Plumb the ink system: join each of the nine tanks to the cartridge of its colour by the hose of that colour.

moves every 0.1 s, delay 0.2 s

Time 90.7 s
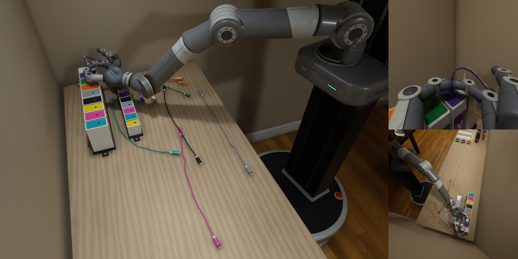C545 R388665510407491535534505594000t500487660i530595676m500507662r470594676e524604475

Rt500494498i500524485m500506495r500526484
Rt500489499i500521486m500515498r500523485
R501501500t500488500i500514490m500517500r500515488
R500499500t500492500i500508494m500512501r500508493
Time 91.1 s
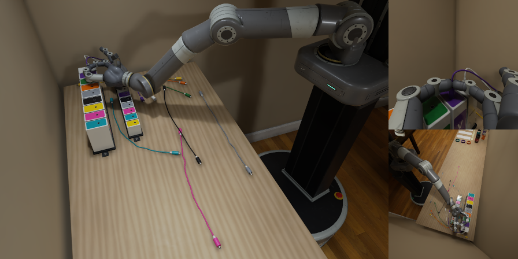C545 R388665510407491535534505594000t500485657i530612666m500509659r470613666e524603475

R500498500t500497500i500506496m500504501r500504496
hold
Rm500499500
hold
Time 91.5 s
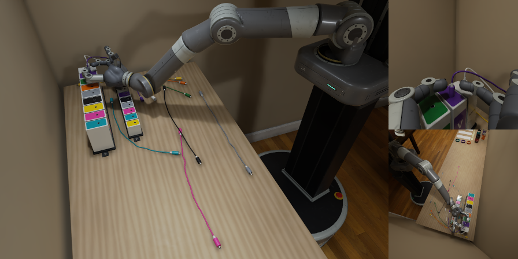C545 R388665510407492535534505594024t500476658i530625657m500523660r470624657e524603475

Ri500502498
Ri500502498
Rt500496500m500504500
Rt500494500m500506500
R500501500t500494500
Ri500503497
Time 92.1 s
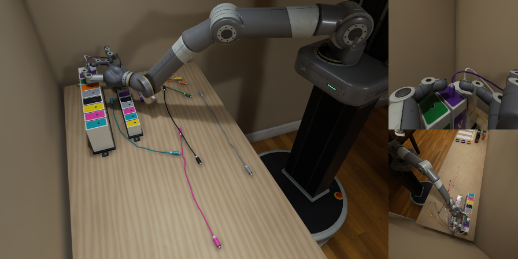C545 R388665510407492535534505594024t500475658i530623659m500523660r470624657e524603475

hold
R500499500m500501500
hold
R500499500
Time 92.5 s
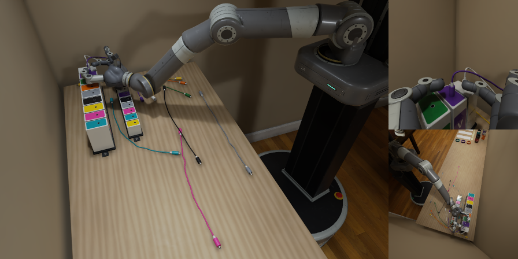C545 R388665510407492535534505594035t500470658i530623659m500528660r470624657e524603475

R502499499
R508498495e499488493
R515497488498500499500e502478488
R517493481494499495500
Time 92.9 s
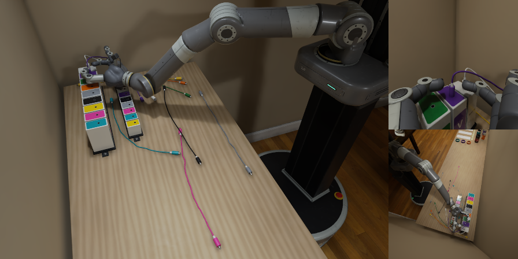C545 R389665510407492535534505594036t500469658i530622659m500529660r470624657e524602475

R518490477490499492500
R517488475487499490500
R515489476486499488500r500501500
R515488478485499488500
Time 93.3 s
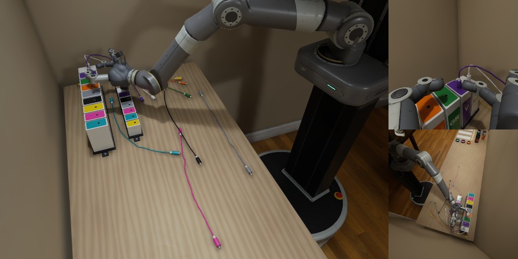C545 R397662501406503533533513593036t500469658i530622659m500529660r470624657e525587470

R518487482486499488500
R521485488487498487500
R524483494488497486500
R533481503491496485500
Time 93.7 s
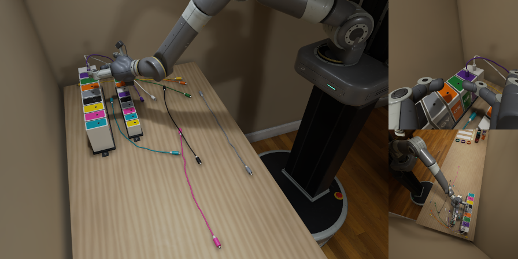C545 R403657493407524529535525590036t500469658i530622659m500529660r470625657e532566469

R541482511493495484500
R544492514494495483500
R544504515494495483500
R542515513493495483500
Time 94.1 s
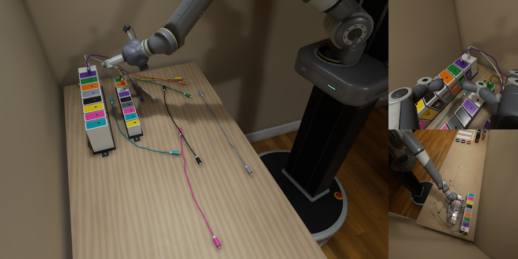C545 R420650493415550518536530588036t500469658i530622659m500529660r470625657e544545476

R541521513493496483500
R540523512493498482500
R539523512492500482500
R538523511492501482500
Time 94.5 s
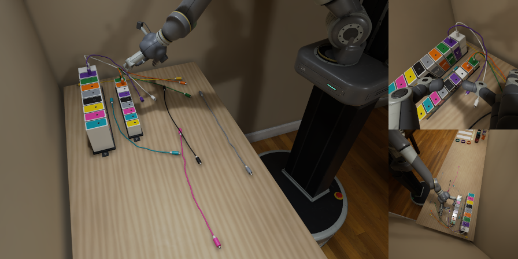C545 R439657499430571508538529588036t500469658i530622659m500529660r470625657e553535488

R536522512493501482500
R533520511495502482500
R532519510496503482500
R530519509496503482500
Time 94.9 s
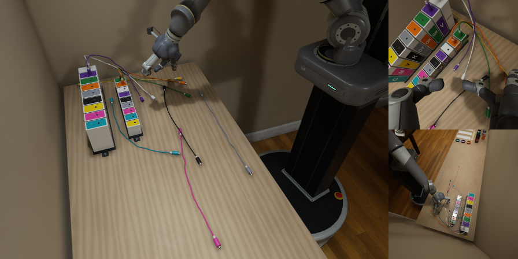C545 R457667503451587500547527584036t500469658i530622659m500529660r470625657e557534495

R529519510497502481500e489509498
R528520510498502481500e487512498
R528522509499503481500e485516498
R530527509499503481500e482520499
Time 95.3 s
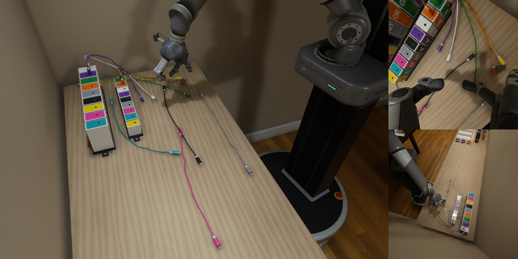C545 R469674506473596497556518581036t500469658i530622659m500529660r470625657e554536494

R530530509498502483500
R526530508499502488500
R521527507500501493500
R515520503
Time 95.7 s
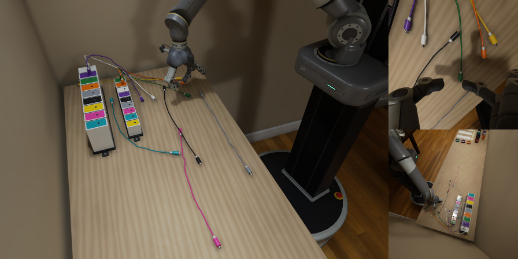C545 R484687510501600495562503578036t500469658i530622659m500529660r470625657e547543494

R510514502
hold
R501501500
R500500500
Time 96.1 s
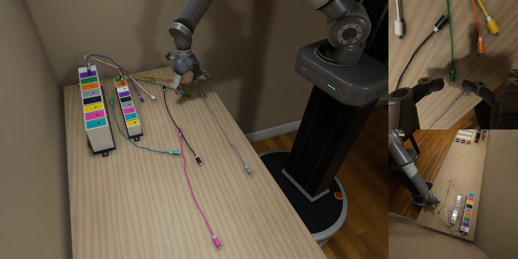C545 R490695512505600495563500578036t500469658i530622659m500529660r470625657e544548495

hold
R500501500t500504500i500502498m500496500
R500508499t500505500m500495500
R499515499t500505500m500495500
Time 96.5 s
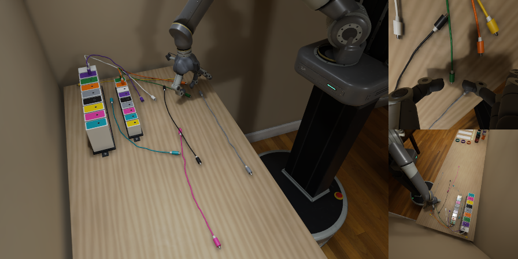C545 R490695512505600495563500578036t500469658i530622659m500528660r470625657e544548495

R499516499i500503497m500495500
R499513499t500503500m500495500
R500509500t500503500m500495500
R500505500t500503500m500495500
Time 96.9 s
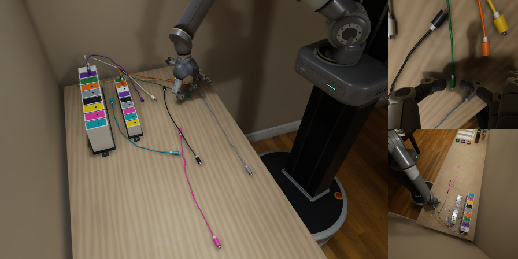C545 R490701512505600495563500578025t500474658i530621660m500522660r470625657e542552496

Rt500504500m500495500
R501502500t500504500m500495500
Rt500504500m500495500
Rt500504500m500495500
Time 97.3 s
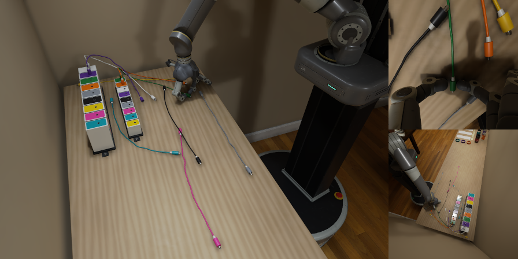C545 R490703511505600496563500578015t500478658i530622660m500516660r470625657e540553496

Rt500504500m500499500
R501503500t500503498i500502498m500493496r500499501
Rt500511493i500499500m500481487r500496504
R501502500t500518488i500496504m500470477r500492507
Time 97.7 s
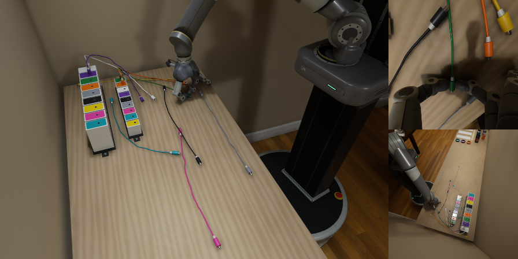C545 R490703511505600496563500578009t500481658i530622660m500513660r470625657e540553495

R501496500t500520487i500492506m500469476r500491507
R501489500t500521487i500490507m500468476r500492507
R500479500i500492506m500468477r500492506
R500472500i500492505r500492505
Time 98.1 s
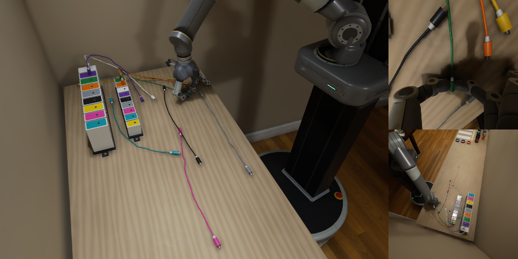C545 R490702511506600496563499578005t500482656i530617664m500511658r470616664e541553495

R500480500i500492505m500468476r500492505
Ri500492505r500493504
Ri500492505r500493504
Ri500493504r500493504
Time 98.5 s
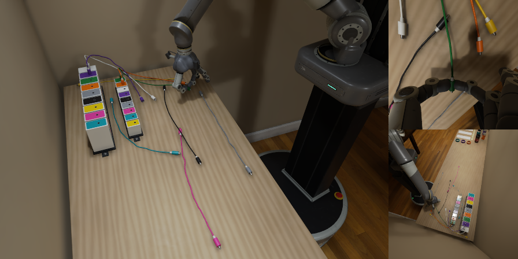C545 R490693511505600496563500578005t500483657i530606671m500511659r470607670e545547494

hold
R500496500
R500482500500499504500i500498500r500498501
R501465500501499508500e525470500
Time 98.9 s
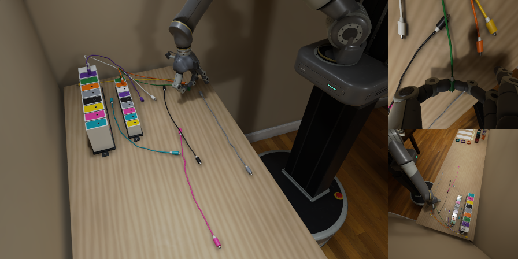C545 R490693511505600495563500578005t500483657i530599675m500511659r470600674e545547494

R499455499502499512500i500498501r500498500e535462498
R495454499503499516500e538462497
R488460498503499517500i500498501r500498501e535469498
R481466498503498518500r500498501
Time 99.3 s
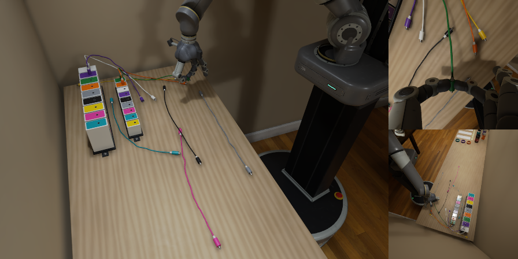C545 R489678511490600498561508579005t500483657i530597675m500511659r470597675e554536494

R475473498504498518500
R470479498504499518500
R465485496504499518500
R461489497505498517500
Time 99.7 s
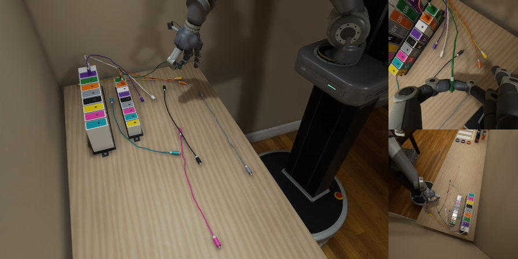C545 R480663510464593502555519581004t500483657i530595676m500511659r470595676e567525493

R458491496506498517500
R455492495507499518500
R452491495507500518500
R450491495507501517500
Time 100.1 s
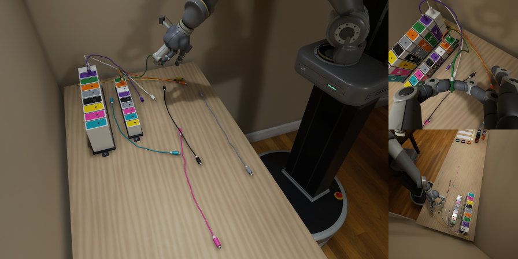C545 R461658509441580508547526584004t500483657i530595676m500511659r470595676e566526495

R450492496506502517500
R450492495505502518500e473523493
R453492495503504519500
R456493495502504519500
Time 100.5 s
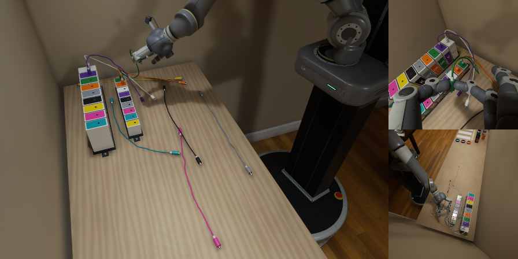C545 R439653507423562516541529586004t500483657i530595676m500511659r470595676e557533493

R458494496505502517500
R459494496510501515500
R461496495513500513500
R463498494515500512500
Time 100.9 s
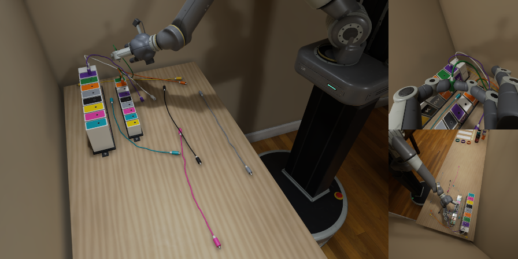C545 R420649505411539522536534587004t500483657i530595676m500511659r470595676e546544490

R464502494517501510500t500522487m500467475
R464509493518502508500
R466520490517502506500
R470529489516502504500
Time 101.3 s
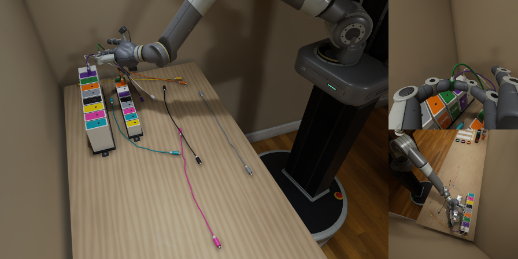C545 R403648503406518529533518593004t500483657i530595676m500511659r470595676e535559484

R479530492511501502500
R489526494506500500500
R496519497
R499514499
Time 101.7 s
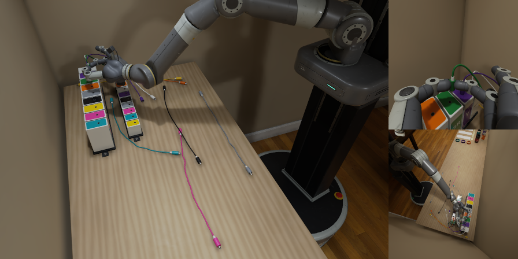C545 R392659500406507534534501594004t500483657i530595676m500511660r470595676e526581476

R499508500
hold
hold
hold
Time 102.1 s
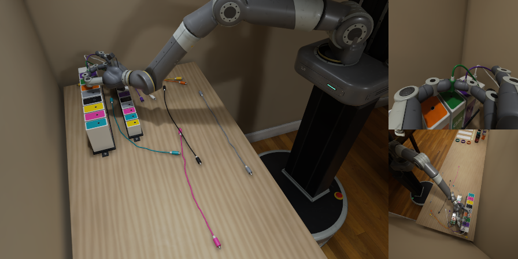C545 R391664499406507534534500594004t500483657i530595676m500511660r470595676e525588475

R500504500
R500507500501500501500
R500507500
R500505499
R500506500
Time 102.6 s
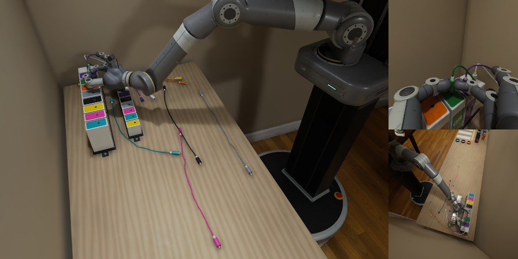C545 R391665499406507534534500594004t500483657i530595676m500511660r470595676e525590475

R500507500
R500508500t500522485m500465473
R501510500
R501514500
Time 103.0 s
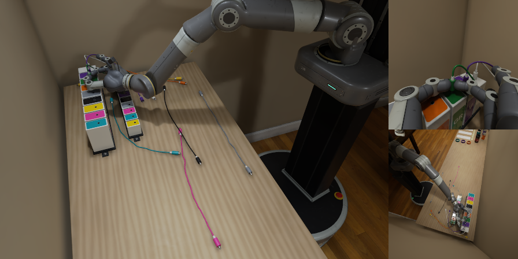C545 R391667499406506534534500594004t500484657i530595676m500511660r470595676e525592475

R501518500
R501522500
R501526500
hold
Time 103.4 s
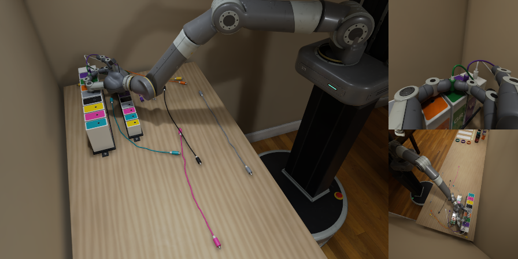C545 R391668499406505534534500594004t500484657i530595676m500511660r470595676e524595475

hold
R500513501
R500506501
R500504501
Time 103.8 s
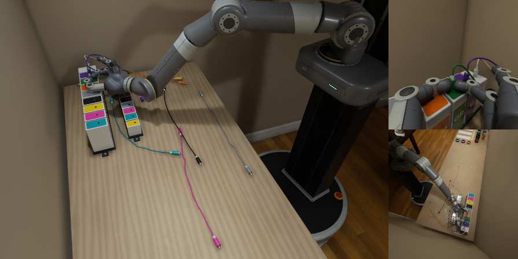C545 R391670499406504534534500594004t500484657i530595676m500511660r470595676e524597475

hold
hold
R500503501t500519488i500503499m500469477r500502499
R500501501t500505496i500514492m500487489r500514493
Rt500489501i500517491m500511498r500521487
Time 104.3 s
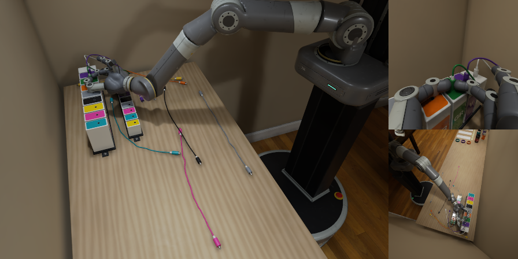C545 R391670499406506534534500594004t500484657i530595676m500511660r470595676e524595475

Rt500483501i500520487m500520500r500524484
R500500500t500481502i500517488m500523502r500519486
Rt500485501i500512490m500514502r500516487
R500499500t500492500m500504500r500510490
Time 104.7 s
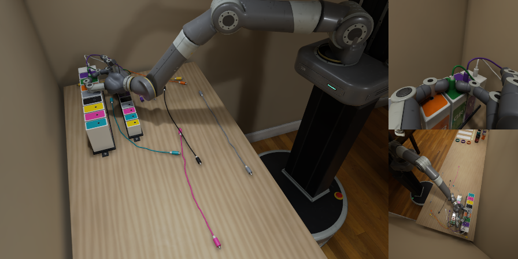C545 R391670499406506534534500594020t500476658i530612667m500519658r470614665e524594475

R501499499t500499500
R508497495t500502500r500505495
R515495488498500499500t500503500r500504496
R518490479494501496500r500504495
